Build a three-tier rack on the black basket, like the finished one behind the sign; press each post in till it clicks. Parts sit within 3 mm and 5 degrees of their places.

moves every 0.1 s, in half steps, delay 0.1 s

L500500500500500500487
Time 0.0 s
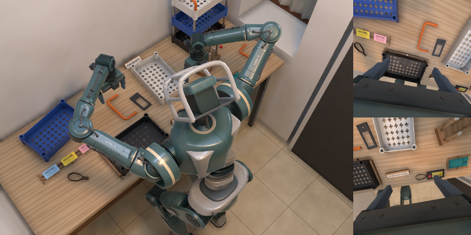C557 R522840533499600500572500570110e596770531 L427836499500600500571500571110e411792427

L483502492
L456506481500500500470
L431512469
L413514459500500500468
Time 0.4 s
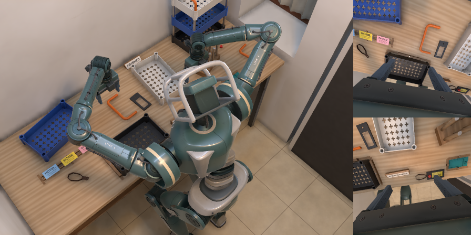C557 R522840533499600500572500570110e596770531 L419837495500600500571500571080e408794422

L403516456
L401516456500500500467e485512452
L402516457e489508459
L403514459500500500474
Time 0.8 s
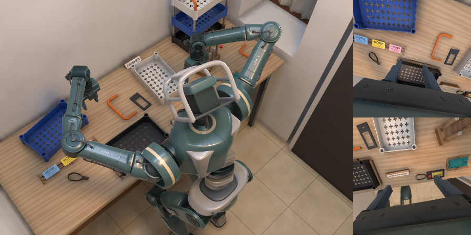C557 R522840533499600500572500570110e596770531 L397840486500600500571500571044e405797412

L415514463
L434510469
L461504481
L484502494
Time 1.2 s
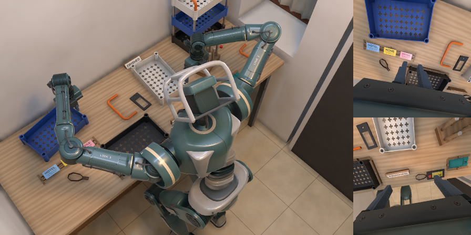C557 R522840533499600500572500570110e596770531 L383843479500600500571500571027e404800408

hold
L501500502
hold
B496502499
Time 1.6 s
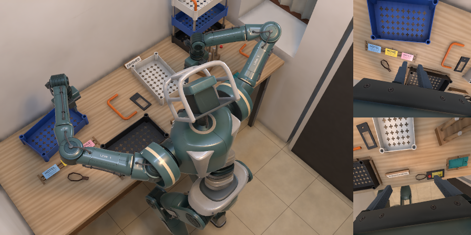C557 R522840533499600500572500570110e596770531 L383843479500600500571500571027e404800408

B487509498
B475517497
B464524495
B458529494
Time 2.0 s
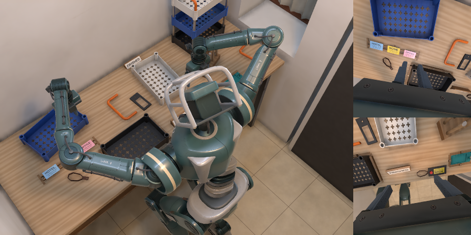C557 R525840522500600500573500569110e599770519 L385843469500600500571500570027e405800398

B456530494
B459528494
B466523495
B477515497
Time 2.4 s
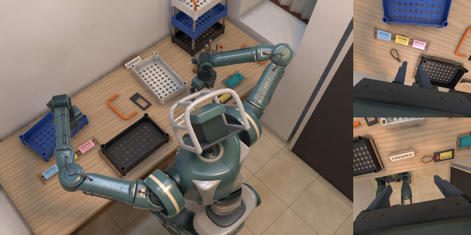C557 R530839502499600500574500568110e603770501 L389842452500600500573500569027e408800382

B490507499
hold
hold
hold
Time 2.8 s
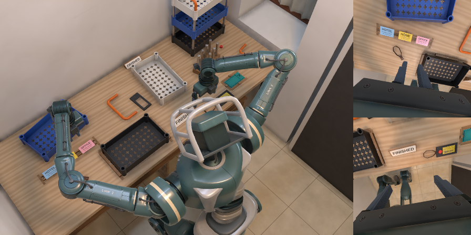C557 R531840498499600500574500567110e605770493 L390843448500600500573500569027e409800376

hold
hold
R511482512493492519494
R518466524487484535485
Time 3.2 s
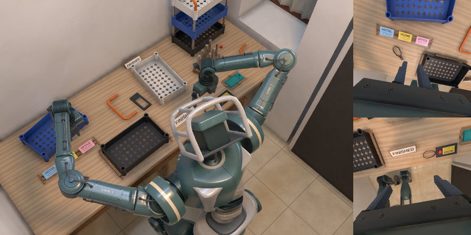C557 R531838499494600498572505569108e609774494 L390843448500600500573500569027e409800376

R521474534488484539500e584624504
R513490542492492534500
R509496547492496532500
R507498550492498532491
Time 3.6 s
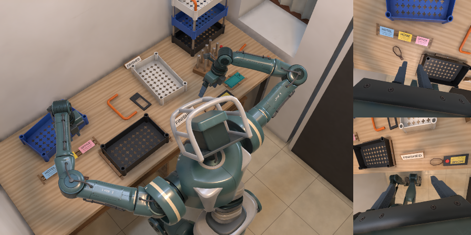C557 R535834507467594489562530573095e623805496 L390843447500600500573500569027e409800376

R500506558494504531500e477670523
R497512564495510532500e473632503
R499514570495516532490
R496518587497524535500
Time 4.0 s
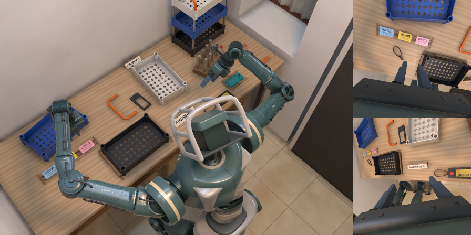C557 R535835521444582488556548568077e618836498 L390843447500600500573500569027e409800376

R489524603500534536489
R487528610501540531500
R485528611504542521490
R483526612511540512500
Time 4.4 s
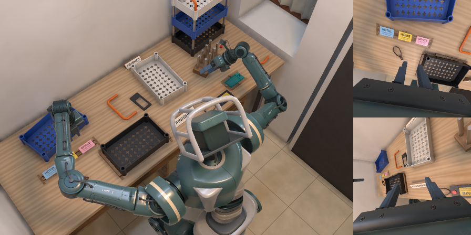C557 R533841544426567506560561552058e614848495 L390843448500600500573500569027e409800376

R482526613512538504490
R482524613516532492500
R482522610519524482489
R485520604521512474500
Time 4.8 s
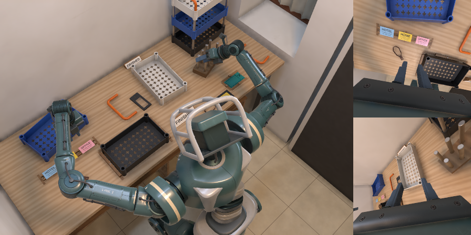C557 R529847568433568529573553544039e609844501 L390843448500600500573500569027e409800376

R486520598522502464491
R487524588522490457500
R489528577523478451495
R495538554520472451500
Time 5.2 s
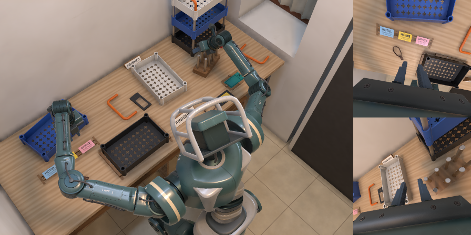C557 R526852585450579536581527553026e597841509 L390843448500600500573500569027e409800376

R501546531515470454500
R504536514509480470500
R503520505
hold
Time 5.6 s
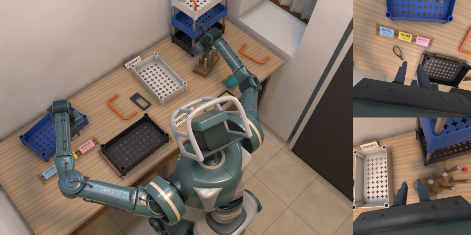C557 R526860591466587536574501567025e586838514 L390843448500600500573500569027e409800376

R500502500
R500500500
hold
R503502501
R507518503
R512538507
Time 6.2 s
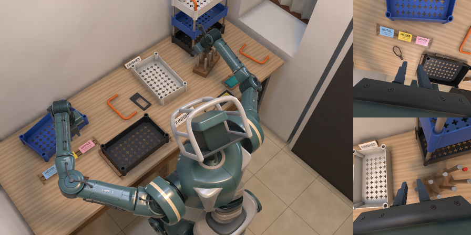C557 R526862591466587537574500567025e586839513 L390843448500600500573500569027e409800376

R509552506
R504558502
R500556500
R500546500
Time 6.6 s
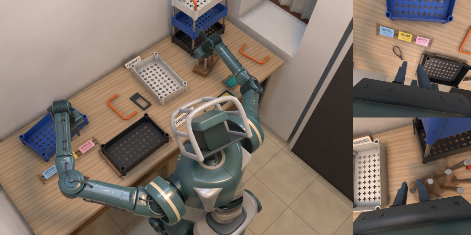C557 R528873592466587537574500567025e587843512 L390843448500600500573500569027e409800376

R500528500
hold
hold
R499500498500498500475
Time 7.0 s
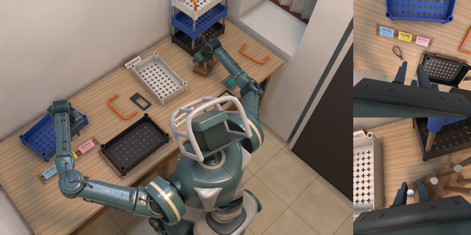C557 R528878592466587537574500567025e588844511 L390843448500600500573500569027e409800376

hold
hold
hold
hold
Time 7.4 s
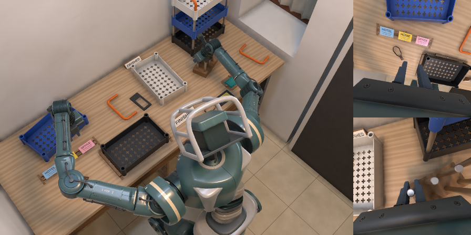C557 R528878592466587537574500568013e588845511 L390843448500600500573500569027e409800376

hold
R501470502
R499438498
R491416487500494500500
R483414471500488500500
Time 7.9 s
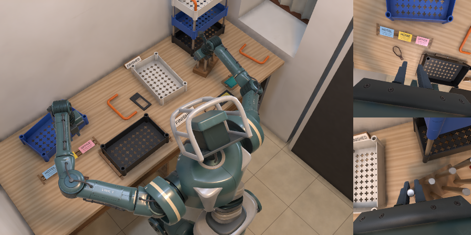C557 R527869592466587536573500568013e587841512 L390843448500600500573500569027e409800376

R469432446500484500500
R456458423500482500500
R447480410500482500500
R445494407500484500500
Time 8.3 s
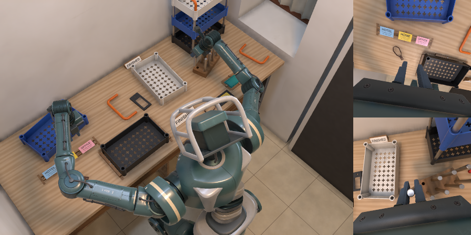C557 R521857581462586533566500575013e589839513 L390843448500600500573500569027e409800376

R447500406498484501500
R446500404497482499500
R444498405499482498500
R444498405500484500500
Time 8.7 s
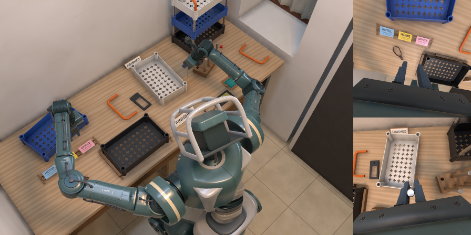C557 R508856558458587527554500584013e588843511 L390843448500600500573500569027e409800376

R447500406498484501500
R447498406498482501500
R445498407500482500500
R445498407500484500500
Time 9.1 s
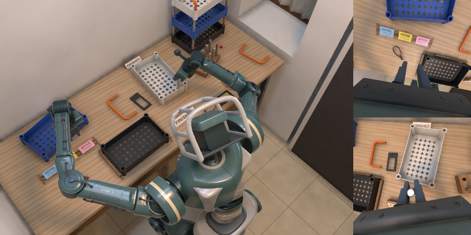C557 R497856540456587522545500589013e584846511 L390843448500600500573500569027e409800376

R447498406498484501500
R447498406498482501500
R447496406500482500500
R447496406500484500500
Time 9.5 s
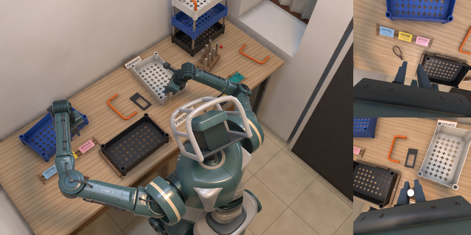C557 R484855517453587516531500595013e570850511 L390843448500600500573500569027e409800376

R447498406500484500500
R447498406500482500500
R447498406500482500500
R447498406498484501500e429496487
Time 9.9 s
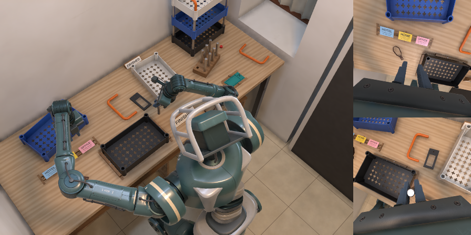C557 R472855496451587510519500598013e554851509 L390843448500600500573500569027e409800376

R448496407498484501500e435478493
R448498407500484500500e432476488
R447498406500482500500
R447498406500482500500
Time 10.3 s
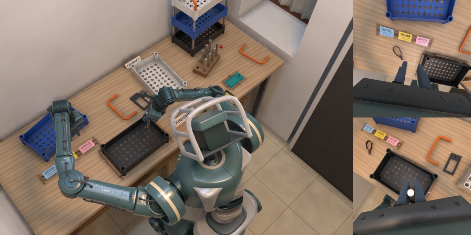C557 R460854475451587504507500600013e538847505 L390843448500600500573500569027e409800376

R447498406498484501500
R447496406499484503500
R450498406501484502500
R450498406500482500500
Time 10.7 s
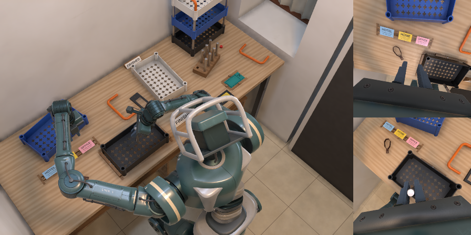C557 R449854455450587497494500600013e522846496 L390843448500600500573500569027e409800376

R447500406500482500500
R449506409498484501500
R461518427498486501500
R474530450500488500500
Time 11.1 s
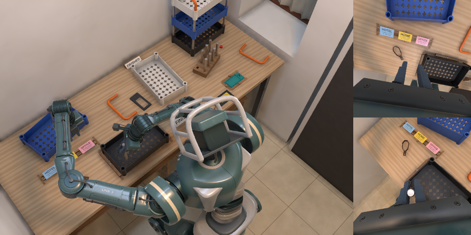C557 R437855435451587491482500598013e510844484 L390843447500600500573500569027e409800376

R486528476
R496516493
R500506500
hold
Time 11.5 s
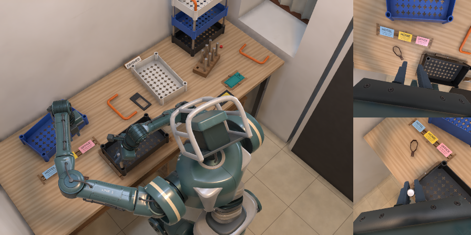C557 R435860430452587489478500598013e510845482 L390843448500600500573500569027e409800376

hold
hold
hold
R501500502
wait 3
R499514503
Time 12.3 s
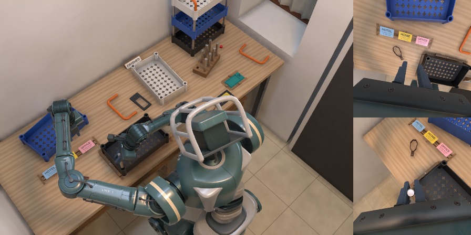C557 R435860430452587489478500598013e510845482 L390843448500600500573500569027e409800376

R501526504
R501530504
R500528500
R500530500
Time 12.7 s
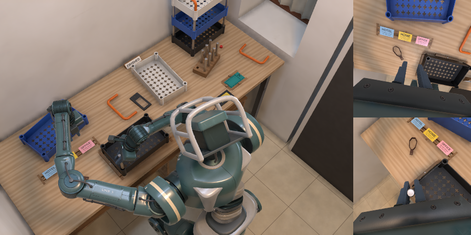C557 R435865431452587489478500598013e512848483 L390843448500600500573500569027e409800376

R500532500500500500500
R500532500
R498534501
R498530501
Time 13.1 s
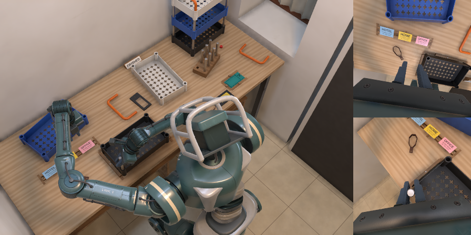C557 R435870431451587489478500598013e513851483 L390842448500600500573500569027e409799376

hold
hold
R498508501
R498504501500500500514
R500502500
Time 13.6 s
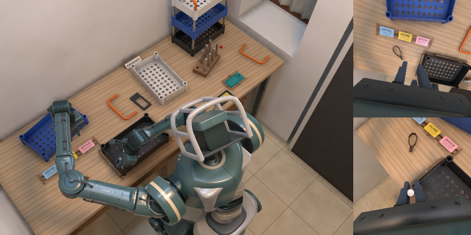C557 R435871431451587489478500598014e514852483 L390843447500600500573500569027e409800376

R499498498500500500500
hold
R500494500
R500470500
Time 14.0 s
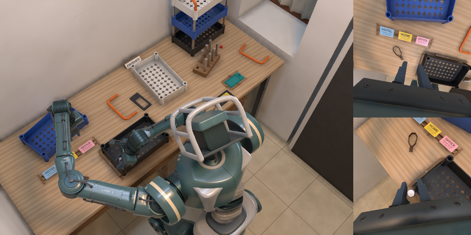C557 R435872431451587489478500598027e513851483 L390843448500600500573500569027e409800376

R500442500
R502424503500502500500
R509422513500504500500
R524440539500510500500
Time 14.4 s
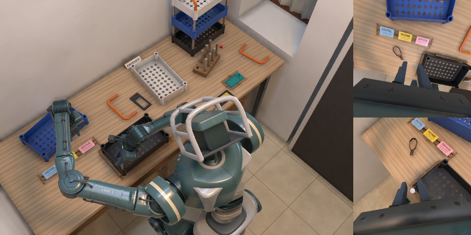C557 R435859431451587489479500598027e510844483 L390843448500600500573500569027e409800376

R541464569500514500500e529486548
R554484584500516500500
R558498591500518500500
R559504593500518500500
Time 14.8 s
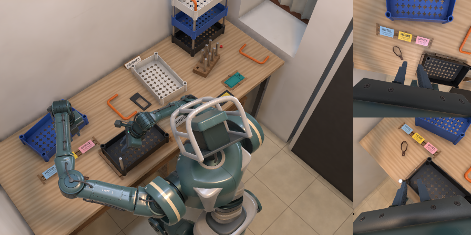C557 R445851446450586495490500599027e519844495 L390843448500600500573500568027e409800376

R558504594499518498500e578494563
R559504593499518498500e582482561
R559504593502516499500
R558504591500516500500
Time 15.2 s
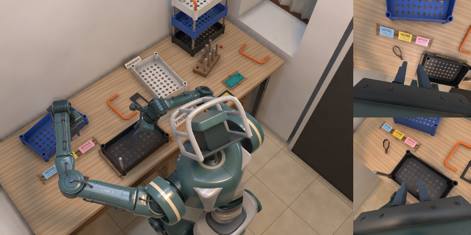C557 R458852467450587501503500600027e538843507 L390843448500600500573500569027e409800376

R559502593500518500500
R559502593502518499500
R559502593501518497500
R559504593499518498500
